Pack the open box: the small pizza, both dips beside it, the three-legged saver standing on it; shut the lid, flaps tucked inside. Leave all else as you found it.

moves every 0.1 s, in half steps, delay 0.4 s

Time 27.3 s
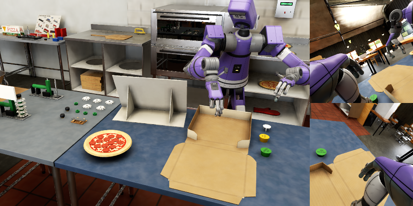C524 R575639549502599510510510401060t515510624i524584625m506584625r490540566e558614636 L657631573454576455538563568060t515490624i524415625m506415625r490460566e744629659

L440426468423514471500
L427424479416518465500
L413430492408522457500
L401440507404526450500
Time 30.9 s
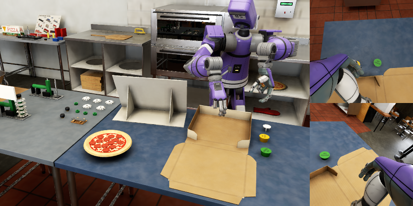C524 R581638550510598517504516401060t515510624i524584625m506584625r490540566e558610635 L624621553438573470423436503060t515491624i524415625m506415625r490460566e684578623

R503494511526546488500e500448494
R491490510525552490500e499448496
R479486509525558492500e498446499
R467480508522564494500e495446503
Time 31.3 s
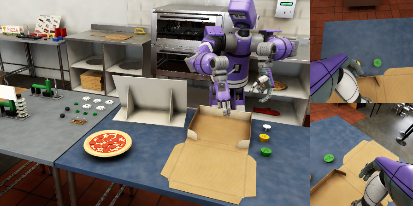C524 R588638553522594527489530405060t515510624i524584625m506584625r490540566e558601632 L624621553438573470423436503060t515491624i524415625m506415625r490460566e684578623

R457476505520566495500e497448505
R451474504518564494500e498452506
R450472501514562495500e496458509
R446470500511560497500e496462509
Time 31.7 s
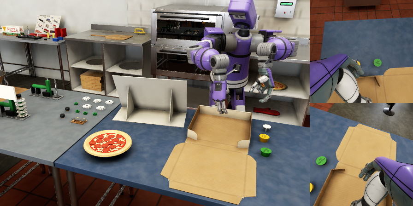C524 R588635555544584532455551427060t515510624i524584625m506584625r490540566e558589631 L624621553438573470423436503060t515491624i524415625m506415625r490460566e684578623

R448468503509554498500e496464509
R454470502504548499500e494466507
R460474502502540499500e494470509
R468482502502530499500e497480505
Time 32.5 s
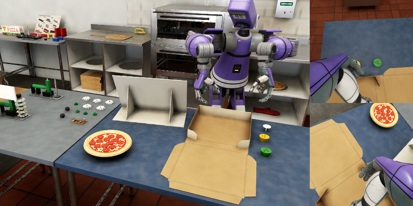C524 R569623555564577498423564492060t515510624i524584625m506584625r490540566e556572635 L624621553438572470424436503060t515491624i524415625m506415625r490460566e684578623

hold
B501499499
B503497497
L500500500 B507493494
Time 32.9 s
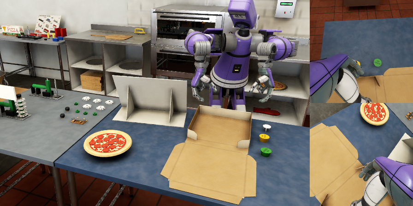C524 R565621555564577491423564503060t515510624i524584625m506584625r490540566e556570635 L624621553438573470423436503060t515491624i524415625m506415625r490460566e684578623

B511489491
B515484487
B519480484
B523477481
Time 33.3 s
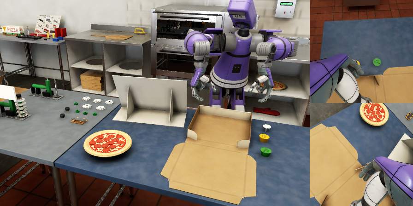C524 R564620555563577490423564503060t515510624i524584625m506584625r490540566e555570634 L622621553438572470424436503060t515491624i524415625m506415625r490460566e683578623

B526474478
B529470475
B531467473
B533466472
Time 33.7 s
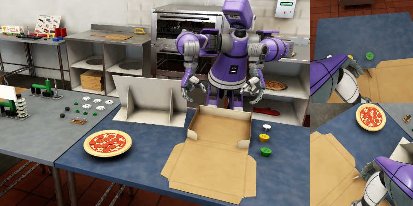C524 R549621551563577488423564507060t515510624i524584625m506584625r490540566e545570632 L608621547437572473424436506060t515491624i524415625m506415625r490460566e673578615

B535464471
B536463469
B536462468
B536462469
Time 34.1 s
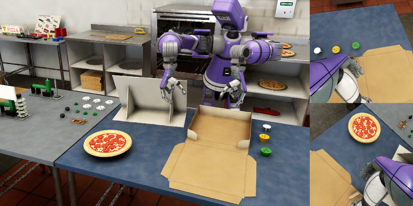C524 R523621546562577483424564513060t515510624i524584625m506584625r490540566e526570627 L581621537435573478424436512060t515491624i524415625m506415625r490460566e653578601

B537461469
B535463469
B535463469
B534465471
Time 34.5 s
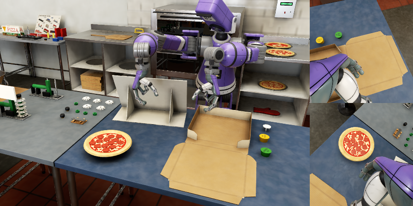C524 R491621542560577477426564520060t515510624i524584625m506584625r490540566e502570623 L547621528433573484426436519060t515491624i524415625m506415625r490460566e625578585

B532467473
B529470475
B526473478
B523476480
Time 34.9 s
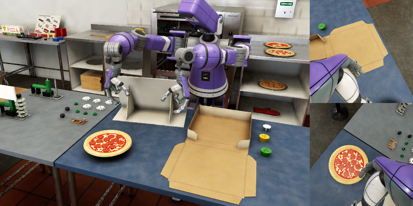C524 R458621542558577472428564527060t515510624i524584625m506584625r490540566e477570621 L514621522432573491428436526060t515491624i524415625m506415625r490460566e596578571

B519480483
B516483486
B513487490
B509492493
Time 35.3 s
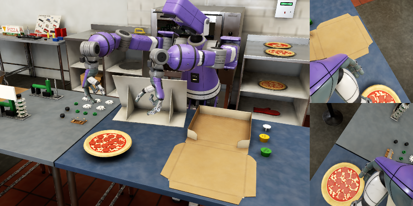C524 R433621544555577467430564532060t515510624i524584625m506584625r490540566e456570621 L486621520431573496430436531060t515491624i524415625m506415625r490460566e571578563

B504496496
hold
hold
hold
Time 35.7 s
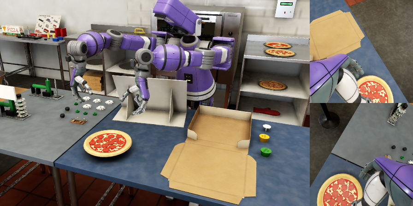C524 R419621546554577465432564535060t515510624i524584625m506584625r490540566e445570622 L472621520431573498431436534060t515491624i524415625m506415625r490460566e557578559

hold
hold
hold
R500508500 L500508500
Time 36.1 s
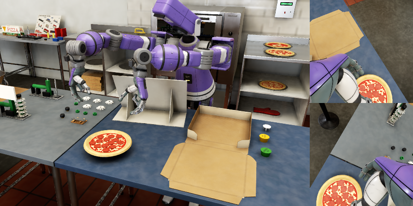C524 R418621546554577465432564535060t515510624i524584625m506584625r490540566e443570622 L471621520431573499432436535060t515491624i524415625m506415625r490460566e555578558

R501546496 L502546499
R503588495 L503588497
R504610493500498500500 L503610495500498500500
R502608492 L505608495
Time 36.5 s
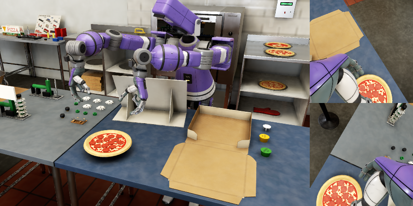C524 R418621546554577465432564535060t515510624i524584625m506584625r490540566e443570622 L471621520431572499432436535060t515491624i524415625m506415625r490460566e555578558

R503604495e503546488 L505604497
R503598495500498500500 L505598497500498500500
R503562497 L502562499
L502520499
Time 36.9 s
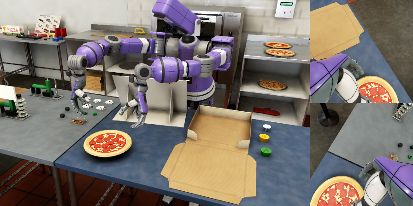C524 R419640545554577466431564534060t515510624i524584625m506584625r490540566e442578622 L471640519431573498431436534060t515491624i524415625m506415625r490460566e556586557

hold
hold
R502528499 L498528501
R505556497 L493554502
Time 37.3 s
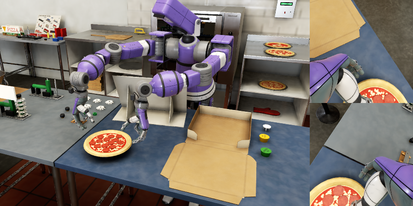C524 R419657544555576466431564534060t515510624i524584625m506584625r490540566e443588619 L472657519431572498431436533060t515491624i524415625m506415625r490460566e556596557

R509562496 L490562506
R510550494 L490552506
R514548495 L490546508
R512542495 L490542508
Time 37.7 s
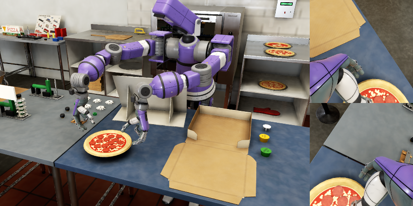C524 R420661544555577466431564534060t515510624i524584625m506584625r490540566e443589619 L472661519431573498431436533060t515491624i524415625m506415625r490460566e555597558

R505524495 L493524504
R502508499 L498508499
hold
hold
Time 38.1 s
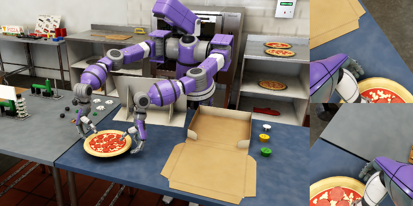C524 R422672543555577466431564534060t515510624i524584625m506584625r490540566e446596616 L470672520431573498431436533060t515491624i524415625m506415625r490460566e551604562

Rt500503500i500497500m500497500 Lt500497500i500503500m500503500
Rt500508500i500491500m500492500 Lt500492500i500509500m500508500
Rt500512500i500488500m500488500 Lt500488500i500512500m500512500
Rt500511500i500488500m500488500 Lt500489500i500512500m501512500
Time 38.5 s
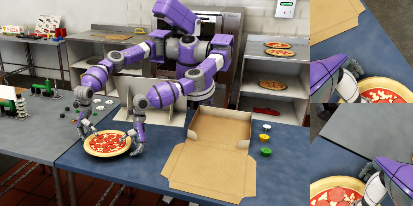C524 R423674543555577466431564534060t515510624i524584625m506584625r490540566e447598616 L469674520431573498431436533060t515491624i524415625m506415625r490460566e549606563

Rt500509500i500495500m500495500 Lt500491500i500505500m501505500
Rt500503500i500496500m500496500 Lt500497500i500505500m500505500
Rt500503500 Lt500497500
Rt500502499i500497499m500497499r500500499 Lt500498499m500503499r500500499
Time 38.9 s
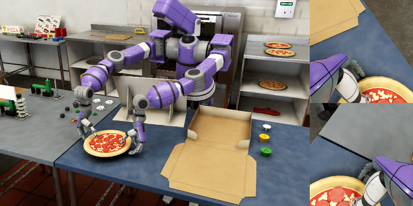C524 R423674543555577466431564534040t515519624i524574625m506574625r490540566e446598616 L469674521431573498431436533041t515481624i524426625m506425625r490460566e549606563

Rt500501500i500499500m500499500r500500501 Lt500499500m500501500r501500500
Rr500500501
hold
hold
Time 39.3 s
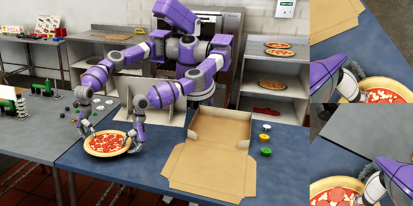C524 R423674543555577466431564534028t515525624i524568625m506568625r490540566e446598616 L469674521431573498431436533028t515475624i524432625m506432625r490460566e549606563

Rr500500499 Lr499500500
Li499501500m499501500
hold
Li499501500m499501500
Li499501500m499501500
Li499501500m499501500
Li499501500m499501500
Li499501500m499501500
hold
Lm500501500
Lm500501500
Lm500501500
Lm500501500
Lm500501500
Ri499499500m499499500 Lm500501500
Lm500501500
Ri499499500m499499500 Lm500501500
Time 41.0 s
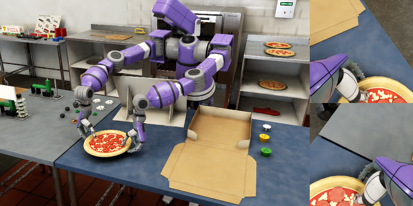C524 R423674543555577466431564534028t515525624i524568625m506568625r490540566e446598616 L469674521431573498431436533025t515475624i521435625m504436625r490460566e549606563

Ri499499500m499499500 Lm500501500
Rm499499500 Lm500501500
Ri499499500m499499500 Lm500501500
Rm499499500 Lm500501500
Ri499499500m500499500 Lm500501500
Rm500499500 Lm500501500
Rm500499500 Lm500502500
Rm500499500
Rm500499500
Rm500499500 Lm501502499
Rm500498500 Lm501503499
R500496500 L499496502
R501492498i500499500 L498492501m500503499
R501490498 L498488499
R502490499m500498499 L500488500
R502490501 L500490500i500501500
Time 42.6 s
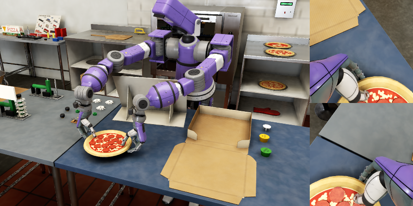C524 R423674543555577466431564534025t515525625i521566626m504565626r490540566e446598616 L469674521431573498431436533023t515475624i521435625m504439626r490460566e549606563

R500490500m500497499 L500492500
R500494500 L499494502
Li499502500
Ri500498500 Li499502499
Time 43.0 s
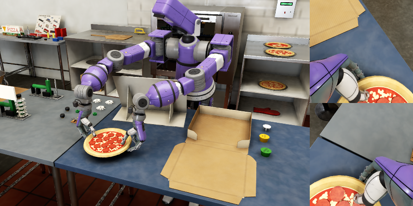C524 R423672542555577466431564534025t515525624i521567626m504564626r490540566e446597616 L469672521431573498431436534023t515475624i521435625m504440626r490460566e550605563

Rm501499500 L500500500
Ri500497499 Li500502499
Ri500496499m501498500 Li501502500
Rm500498500
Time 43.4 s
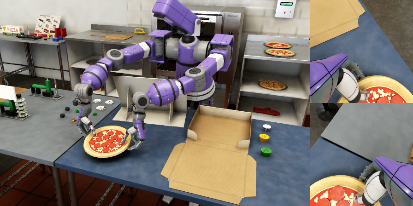C524 R423671542555577466431564534024t515525625i521567626m504563625r490540566e446596616 L469671521431573498431436533023t515475624i521434626m504440625r490460566e550604562

Ri499497499m499499500
Ri499497499m499500500
hold
Ri500498500m500501500
Lt500497500m500500499
Ri501498500 Li499502500m500498500
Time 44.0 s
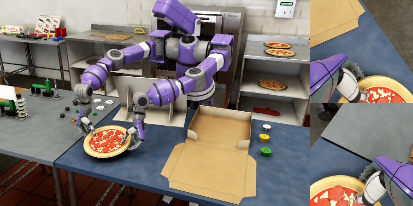C524 R423671542555577466431564534023t515525624i521565625m504561626r490540566e446596616 L469671521431573498431436533022t515475624i521435626m504441625r490460566e550604562

Lt500497500
Ri501496500 Li499502500m500498500
Ri500496499
Ri499496499 Li500504499m500501500
Ri499497499 Lm500502500
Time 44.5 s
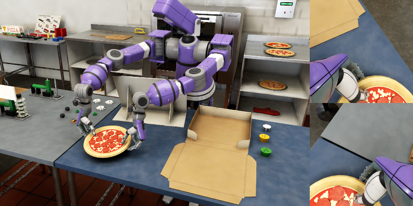C524 R423671542555577466431564534024t515525624i521566626m504563626r490540566e446596616 L469671521431573498431436533021t515473624i521435626m504440625r490460566e550604562

Ri499497499
Lm500502500
Lm501502500
Ri500496499 Lm501502499
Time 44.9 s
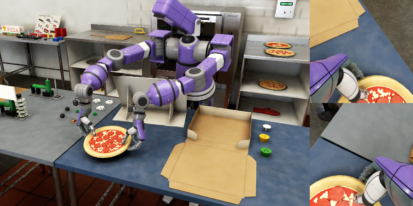C524 R423671542555577466431564534023t515525624i522565626m504563626r490540566e446596616 L469671521431573498431436533021t516471624i520434626m504438625r490460566e550604562

hold
Lm499501499
hold
Rt500503500i501497500m500501500 Lm499500500
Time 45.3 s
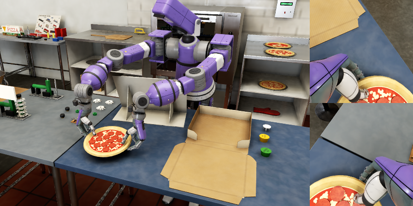C524 R423671542555577466431564534023t515525624i521565626m504563626r490540566e446596616 L469671521431573498431436533019t516471624i521435626m505440626r490460566e550604562

Ri501498500 Lm500499500
Rt500503500
Ri499496499
hold
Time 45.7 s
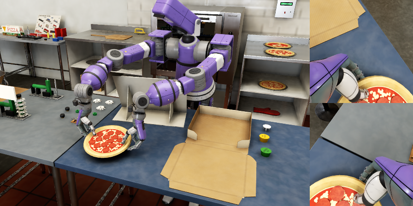C524 R423671542555577466431564534023t515526624i521564626m504563626r490540566e446596616 L469671521431573498431436533019t516471625i521435626m504440625r490460566e550604562

Lm501501500
Ri499496499 Lm501502500
hold
Lm500503499
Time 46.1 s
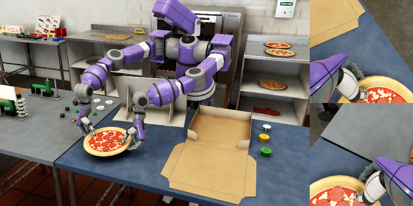C524 R423671542555577466431564534020t515529624i521565626m504564626r490540566e446596616 L469671521431573498431436533019t516471625i521435626m504439625r490460566e550604562

Lm499502499
hold
Lm499500499
Lm500499500
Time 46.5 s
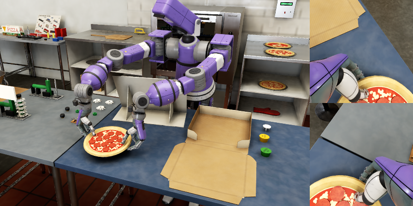C524 R423671542555577466431564534020t515529625i520564626m504564626r490540566e446596616 L469671521431573498431436533019t516471625i521435626m505440626r490460566e550604562

Lm500498500
hold
Lm501498500
Lm501498500
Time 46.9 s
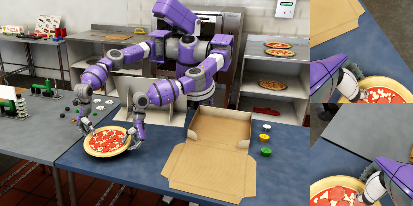C524 R423671542555577466431564534020t515529625i520564626m504564626r490540566e446596616 L469671521431573498431436533019t516471625i521435626m504440625r490460566e550604562

hold
Lm500499500
hold
Lm499500500
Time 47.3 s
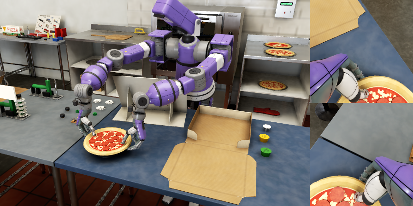C524 R423671542555577466431564534020t515529625i520564626m504564626r490540566e446596616 L469671521431573498431436533020t516471625i521435626m505437625r490460566e550604562

hold
Rm500500499 Lm500501500
hold
Rm500499499
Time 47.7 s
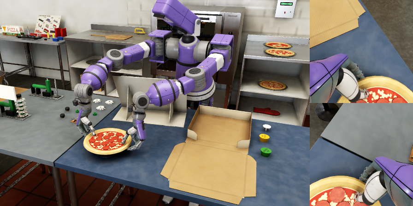C524 R423671542555577466431564534020t515529625i520564626m504564626r490540566e446596616 L469671521431573498431436533021t516471624i521435626m505436625r490460566e550604562

hold
Rm501498500
hold
hold
Rm500499500
